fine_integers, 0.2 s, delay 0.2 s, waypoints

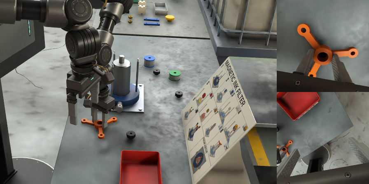R 564 -267 283, 0 0 -100, 0 -100 0, 110. L 467 14 23, 0 1 -100, -96 27 0, 40. Base. Camera 1045 -1108 947, -30 79 -53, 92 39 5
56358,-26664,28282,-31411,5,19,11000,46684,1373,2306,-19007,24958,52,4046,0,0,0

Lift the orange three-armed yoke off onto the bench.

56341,-26646,28304,-31409,2,13,11000,46689,1360,2446,-19062,24892,-2,5598,16,-2,-12
